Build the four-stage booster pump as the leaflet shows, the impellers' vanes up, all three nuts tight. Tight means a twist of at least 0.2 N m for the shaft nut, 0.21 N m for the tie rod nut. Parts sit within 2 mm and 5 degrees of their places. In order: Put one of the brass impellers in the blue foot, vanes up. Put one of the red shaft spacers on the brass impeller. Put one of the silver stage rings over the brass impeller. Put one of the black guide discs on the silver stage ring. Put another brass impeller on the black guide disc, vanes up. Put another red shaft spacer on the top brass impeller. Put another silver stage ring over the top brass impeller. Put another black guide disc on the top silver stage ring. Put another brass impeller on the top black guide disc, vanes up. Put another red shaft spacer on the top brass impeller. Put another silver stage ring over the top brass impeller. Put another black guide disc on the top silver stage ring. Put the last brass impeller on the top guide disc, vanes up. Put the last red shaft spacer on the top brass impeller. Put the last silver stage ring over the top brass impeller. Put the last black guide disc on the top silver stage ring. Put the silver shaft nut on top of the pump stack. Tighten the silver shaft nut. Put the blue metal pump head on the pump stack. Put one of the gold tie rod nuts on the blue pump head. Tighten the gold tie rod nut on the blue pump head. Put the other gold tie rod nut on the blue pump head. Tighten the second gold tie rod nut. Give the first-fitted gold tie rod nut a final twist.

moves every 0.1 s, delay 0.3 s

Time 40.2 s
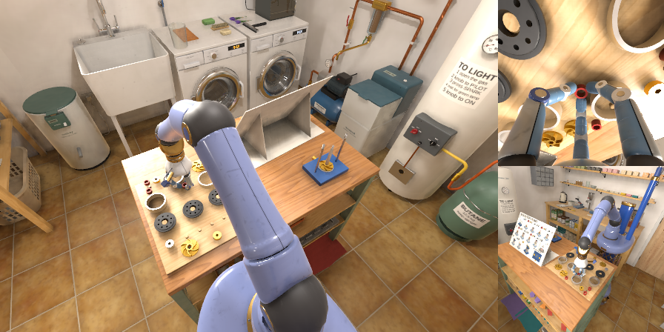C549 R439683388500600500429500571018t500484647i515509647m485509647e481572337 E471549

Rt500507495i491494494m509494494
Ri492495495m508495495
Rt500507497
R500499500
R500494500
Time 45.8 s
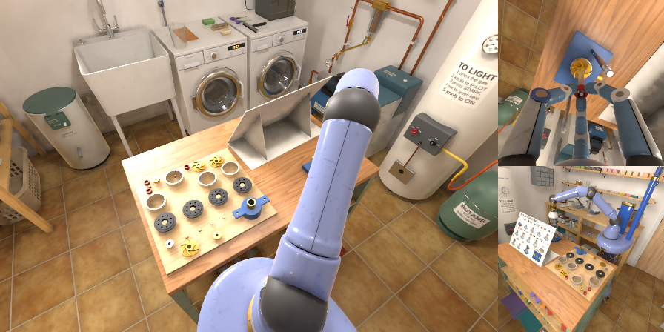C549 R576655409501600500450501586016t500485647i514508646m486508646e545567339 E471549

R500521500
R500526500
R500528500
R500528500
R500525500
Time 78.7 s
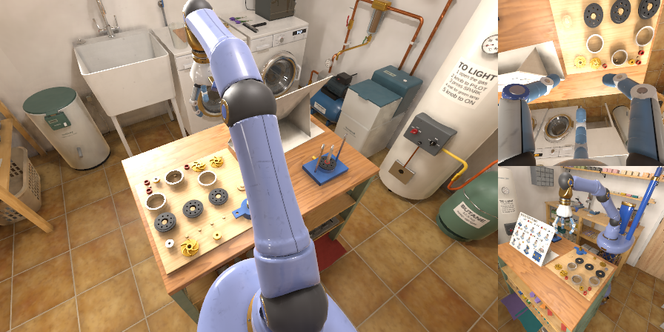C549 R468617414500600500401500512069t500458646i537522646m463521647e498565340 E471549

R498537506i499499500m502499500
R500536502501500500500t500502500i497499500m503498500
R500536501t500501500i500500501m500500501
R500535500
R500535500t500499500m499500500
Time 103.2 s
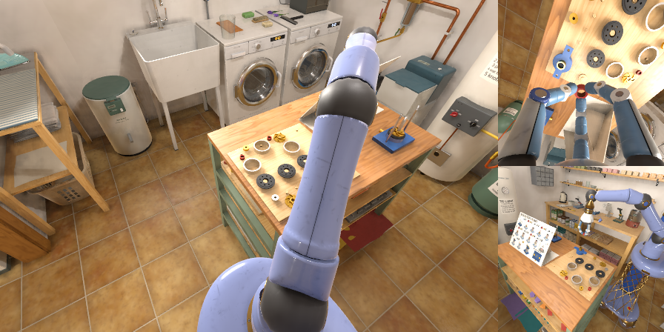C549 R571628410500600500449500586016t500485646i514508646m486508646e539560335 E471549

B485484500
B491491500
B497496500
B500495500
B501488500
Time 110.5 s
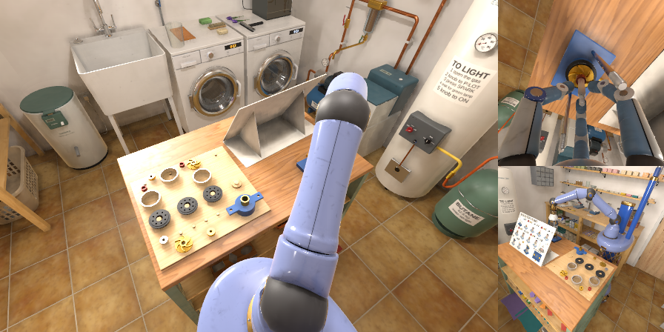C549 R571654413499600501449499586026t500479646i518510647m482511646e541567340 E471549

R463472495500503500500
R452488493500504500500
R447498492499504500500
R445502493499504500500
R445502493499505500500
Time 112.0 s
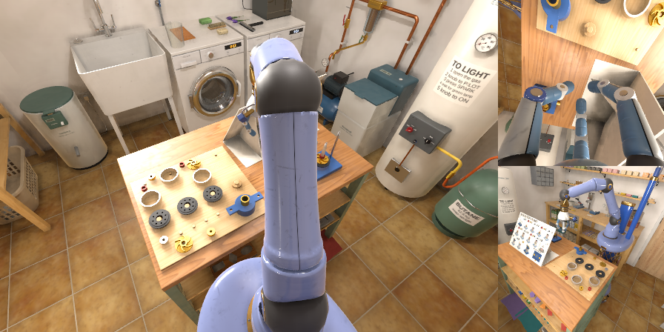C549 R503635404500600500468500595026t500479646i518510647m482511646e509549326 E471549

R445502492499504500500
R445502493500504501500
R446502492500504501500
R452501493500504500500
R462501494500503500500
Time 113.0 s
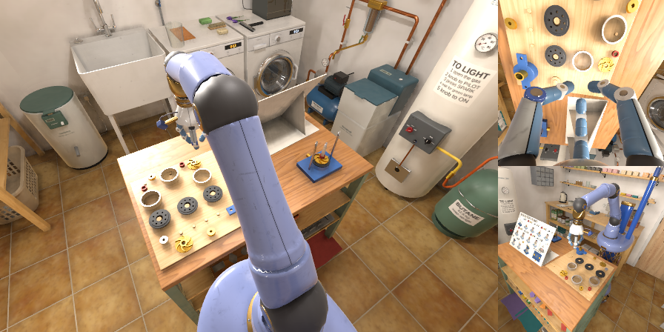C549 R455637397500600500481500598026t500479646i518510647m482511646e490555326 E471549

hold
R501500500
hold
R501500500
hold
R501499500
hold
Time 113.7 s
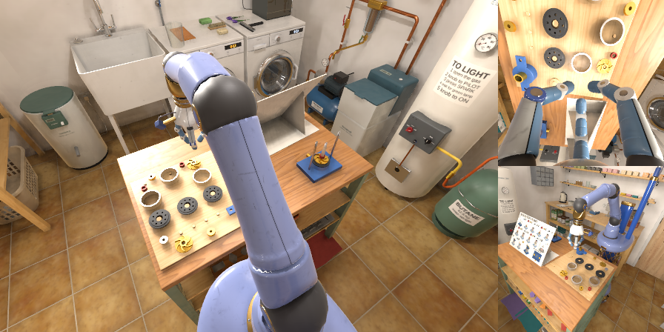C549 R455637397500600500481500598026t500479646i518510647m482511646e490554326 E471549

hold
R500513501t500497500i503502500m497501500
R500527501t500491500i507504500m492504500
R500541502t500486500i512507500m488507500
R500548502t500484500i514508500m486508500
R500548502501501500500t500483500i516509500m484509500
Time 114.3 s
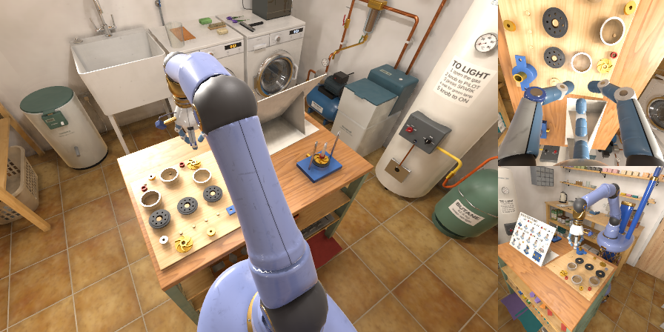C549 R455641397500600500481500598029t500477647i519511647m481511646e489556328 E471549

R500544501t500488500i512507500m488507500
R500539500t500493500
R500536500
R500531500
R500525500
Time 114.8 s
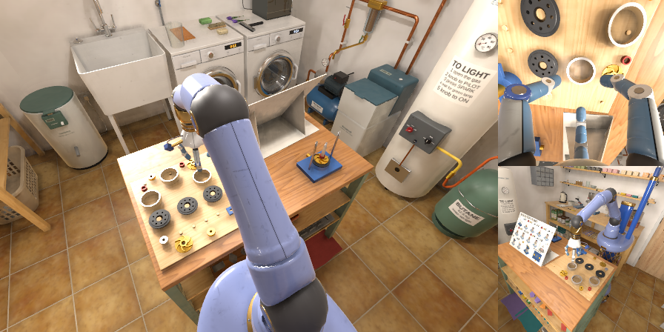C549 R455664398500600500482500598074t500455647i539522647m461522646e486564334 E471549

R500514500
R500505500500500500500
hold
hold
hold
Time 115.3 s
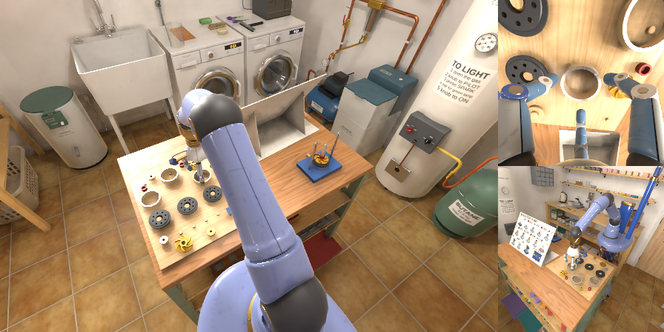C549 R455677398500600500482500598078t500453647i540523647m459523646e484569337 E471549

hold
hold
R499499500
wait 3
R500506499
R500512498
R500513499
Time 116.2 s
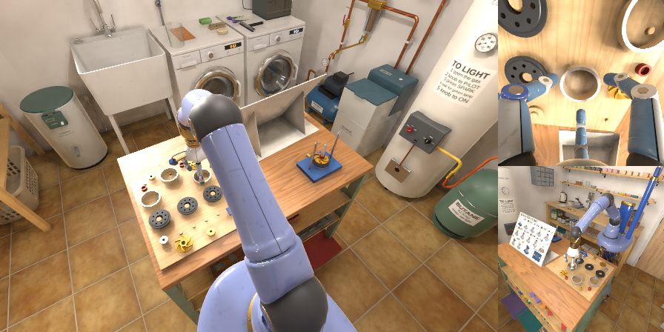C549 R455676398500600500482500598078t500453647i540523647m459523646e484569337 E471549

R500510500
R500506500
hold
hold
hold
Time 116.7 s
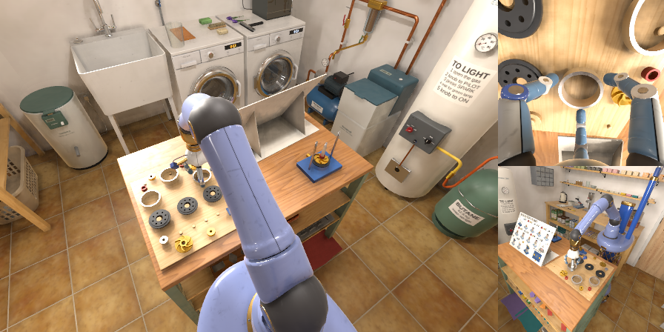C549 R455682398500600500482500598078t500453647i541523647m459523646e483571338 E471549

Rt500505500i496498500m504498500
hold
Rt500505500i496497500m504497500
Rt500505500i496497500m504497500
Rt500500499i496497500m504497500
Rt500502500i497499500m502499500
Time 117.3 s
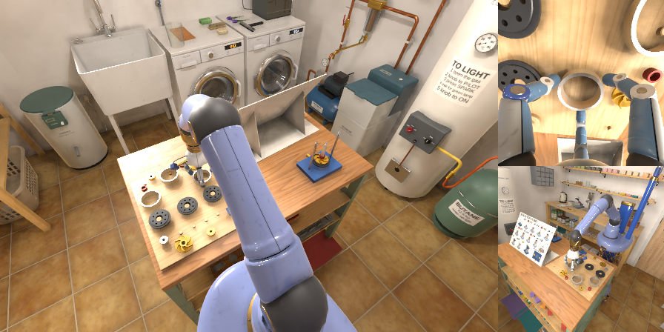C549 R455682398500600500482500598071t500457647i538522647m462522646e483571338 E471549

Rt500506499i493496499m507496499
Rt500511498i489494497m511494497
Ri488493497m512494497
hold
R500496500
R500491500
R501482500
R502472500
R509463501
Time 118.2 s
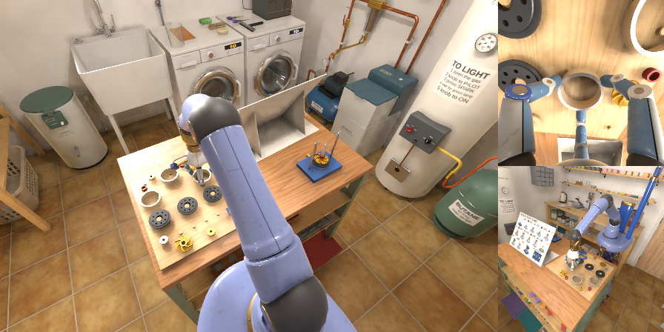C549 R455681398500600500482500598066t500459646i536521647m464521646e484571338 E471549

R520457502
R533457503
R542462505
R547467506
R549470506
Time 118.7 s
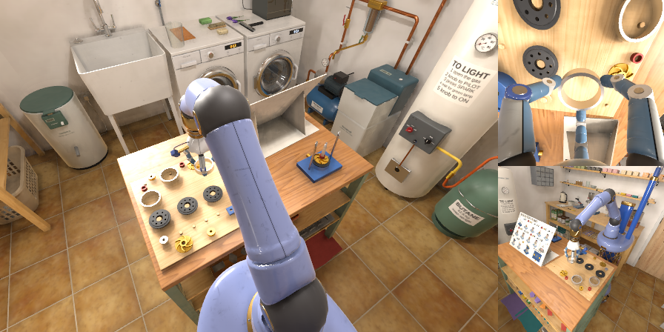C549 R463662398500600500482500598066t500459646i536521647m464521646e490560332 E471549

R551473505500502500500i489493497m510493497
R552477506500506500500
R554480506499510499500
R555483507499513499500
R555485506500513500500
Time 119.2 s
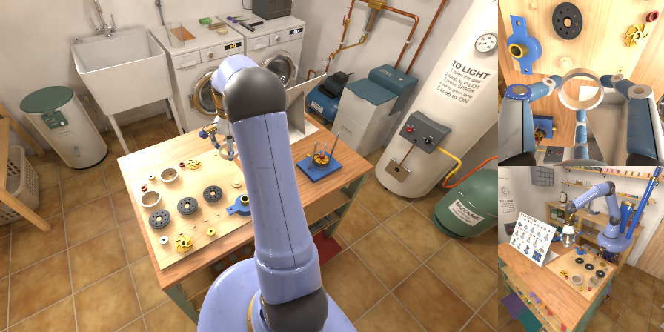C549 R488647401499600500485500599066t500459646i535520647m464520646e503551328 E471549

R556487506500513500500
R556487506500513499500
R555487507500513499500
R555487506500513500500
R556487506500513500500
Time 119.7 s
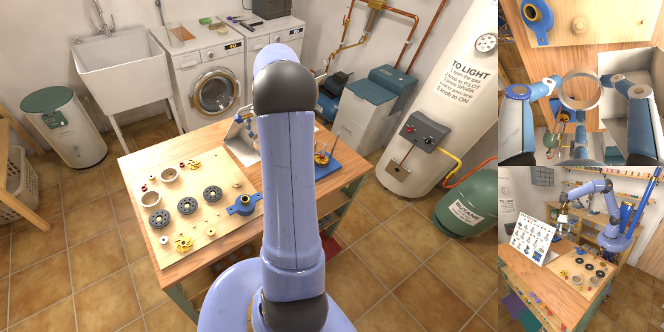C549 R517639404500600500509500600066t500459646i535520647m464520646e513550328 E471549

R556487506500513499500
R556487506500513499500
R555487506500513500500
R556487506500513500500
R550488506500511500500
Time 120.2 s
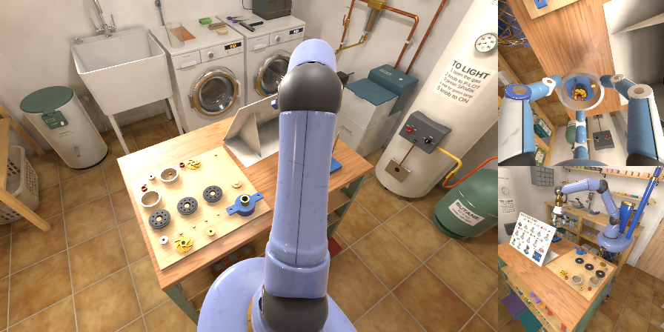C549 R546633407500600500532500595066t500459646i535520647m464520646e524553331 E471549

R540491504500509499500
R525494502500506499500i490492497m511495498
R511497501
hold
hold
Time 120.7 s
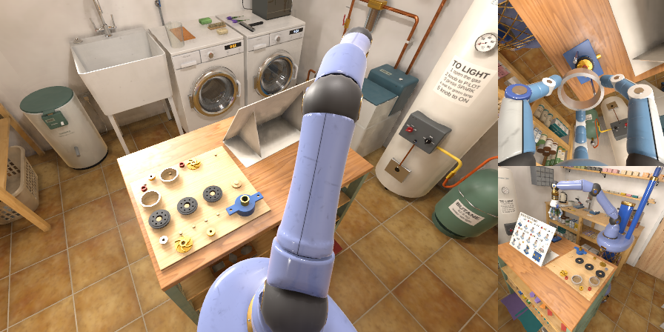C549 R569627410500600499549501587066t500459646i535520647m464520646e535560337 E471549

hold
hold
R502509505501500500500
R504520509
R504529508
R502531505
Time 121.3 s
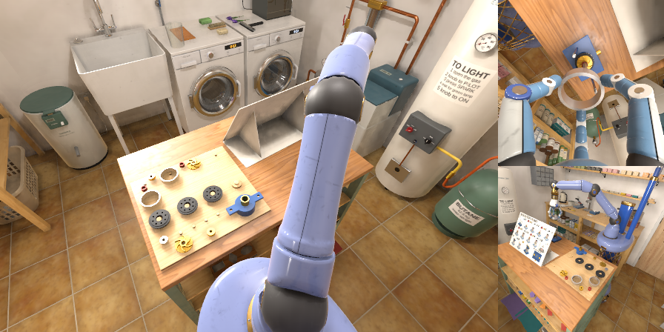C549 R570627410500600500549500587066t500459646i536520647m465521646e535561337 E471549

R501531501i488493497m510493498
R500530500
R500525500
R500518500
R500514500
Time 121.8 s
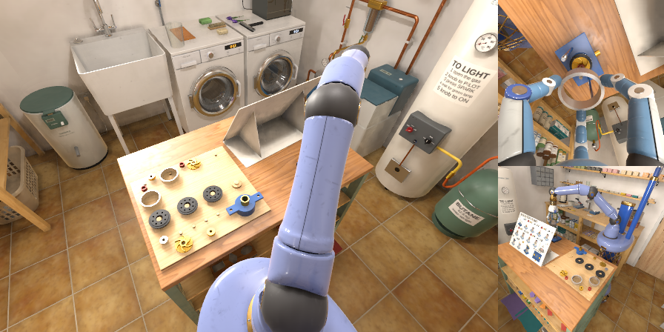C549 R571643413500600500549500587066t500459646i536520647m465520646e536566341 E471549

R500512500
R500507499
hold
hold
hold
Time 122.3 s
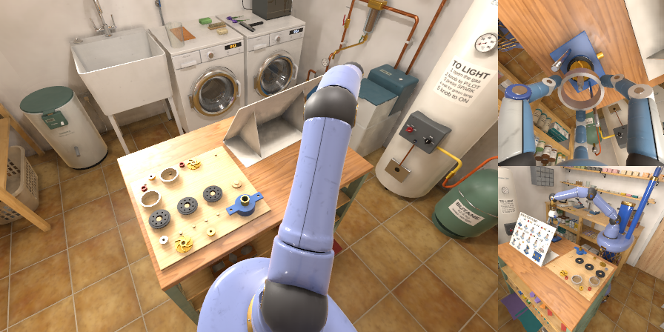C549 R571652413500600500549500587066t500459646i536520646m464520646e536568342 E471549

R499510501
R499522500500501501500
R499531500
R500532500
R500525500
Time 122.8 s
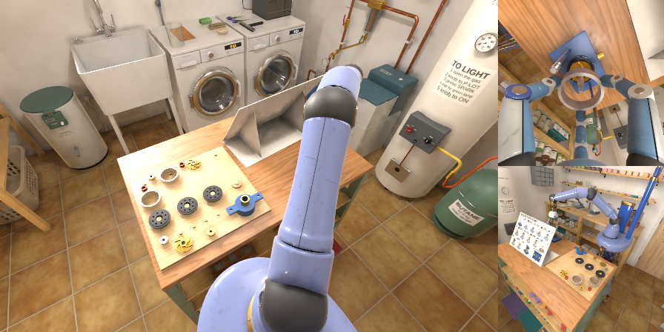C549 R571655413500600500549500587066t500459646i536520646m464520646e537570343 E471549

R500516500
R500510499
R500509499
R500509500
R500508500
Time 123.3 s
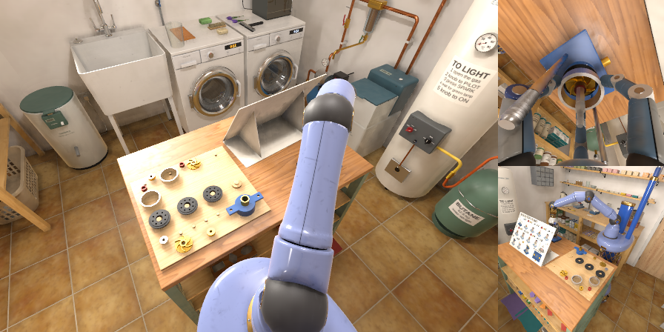C549 R571668413499600500550500587066t500459646i536520646m464520646e538574346 E471549

R500504500
hold
hold
R500500500t500505499i495496499m505497499
Rt500499500i499500500m501500500
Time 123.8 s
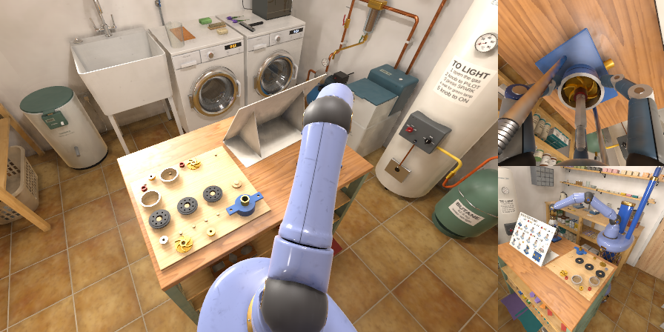C549 R571672413499600500550500587066t500459646i536520646m464520646e538576347 E471549

Ri501500500m499500500
Rt500499500i501501500m499501500
Rt500498500i502501500m498501500
Rt500497500i502501500m497501500
Ri502501500m498501500
hold
R500492500i501501500m499501500
R500478500
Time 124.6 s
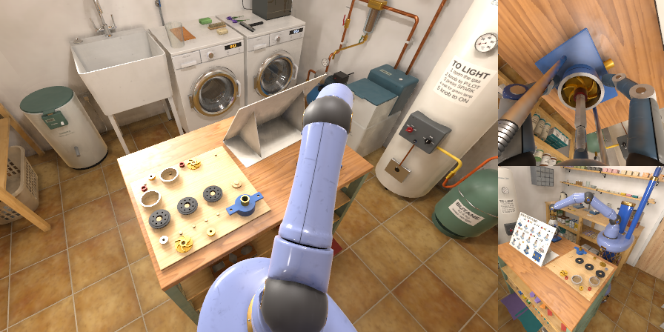C549 R571672413499600500550500587074t500455647i539522647m461522646e538576347 E471549

R500462499
R500451499
R500444500
R500442500
R493447497499499500500
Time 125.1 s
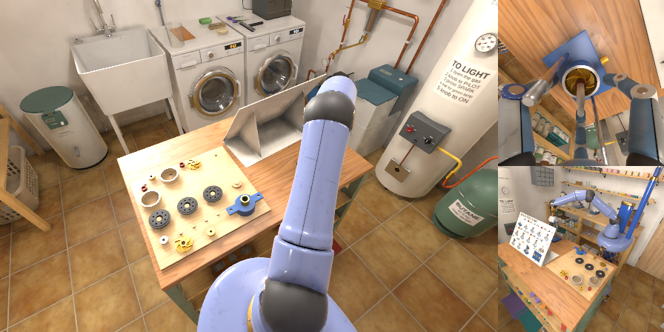C549 R571658413499600501550500587076t500454647i539523647m460523646e537570343 E471549

R481455493
R466469488499500500500
R454486484
R447498482
R445502481
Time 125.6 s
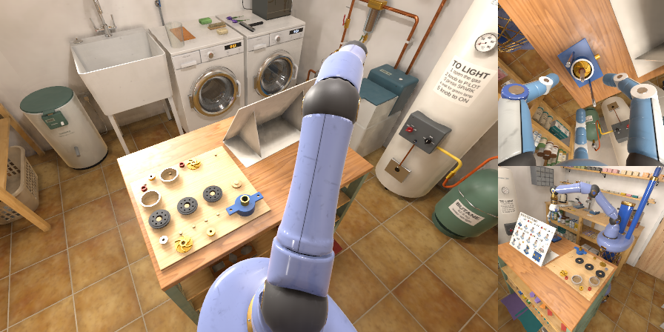C549 R564634410500600500549500587076t500454647i540523647m460523646e532559336 E471549

R446502481
R446502481
R446502481499501500500
R445502481
R446502481
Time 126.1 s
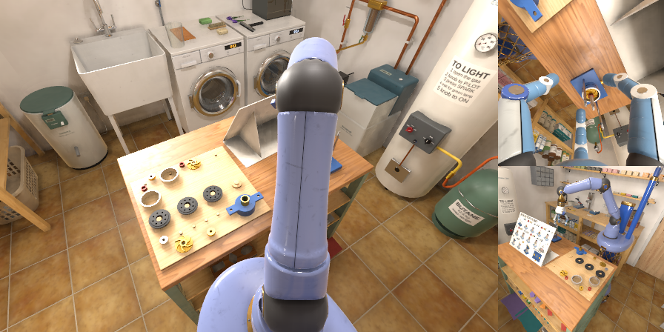C549 R536634401500600500549500587076t500454647i540523647m460523646e518547325 E471549

R446502481
R446502481
R445502481
R446502481
R446502481
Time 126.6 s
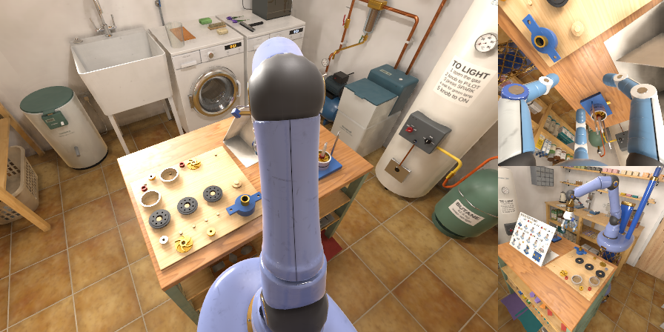C549 R507635391500600500550500587076t500454647i540523647m460523646e509542315 E471549

R446502481
R446502481
R452502483
R461501486
R475501491
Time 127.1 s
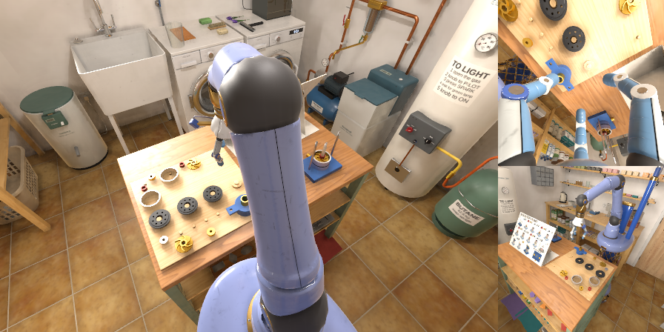C549 R482636382500600500550500587076t500454647i540523647m460523646e502540311 E471549

R489500496
hold
hold
hold
R500514501t500499500i501501500m499501500
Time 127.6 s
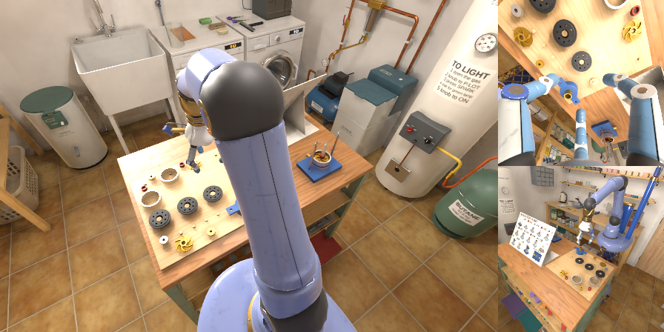C549 R467637377500600500550500587076t500454647i540523647m460523646e497541309 E471549

R500530501500501500500
R500543502
R500548502
R500546501
R500541500
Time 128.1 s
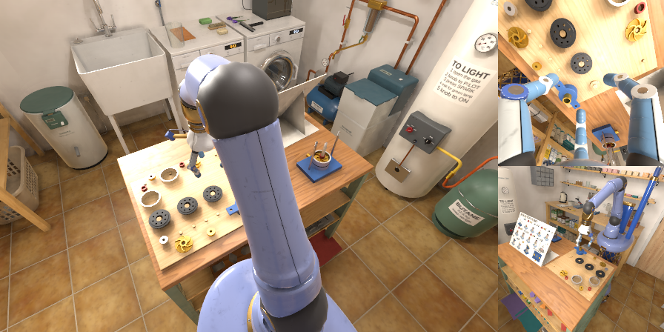C549 R467648378500600500551500586077t500453647i540524647m460523646e495544313 E471549

R500538500
R500536500
R500533500
R500527500
R500516500
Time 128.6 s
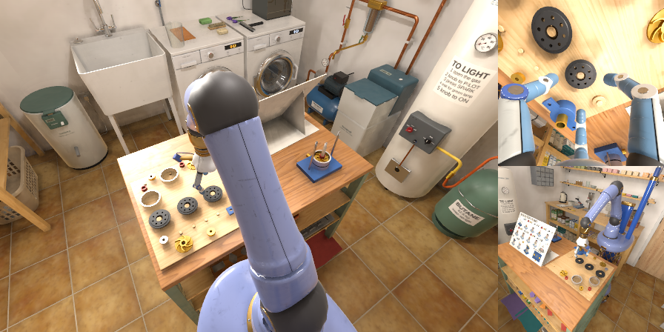C549 R467670378500600500551500586078t500453647i540524647m460523646e489552322 E471549

hold
hold
hold
R500506498
R501511497
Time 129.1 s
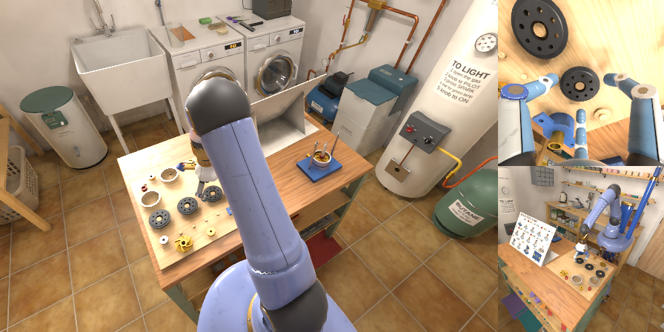C549 R467677378500600500551500586078t500453647i540524647m460523646e488555326 E471549

R501513498
R500510500
R500505500
R500502500
R500500500
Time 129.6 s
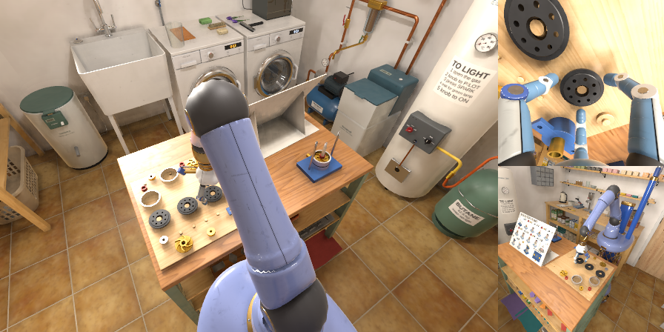C549 R467682377500600500551500586078t500453647i540524647m460523646e487557328 E471549

hold
Rt500503500i498498500m502499500
Rt500505500i496497500m504498500
Rt500505500
Rt500505500i496498500m504498500
Rt500505500i496498500m504498500
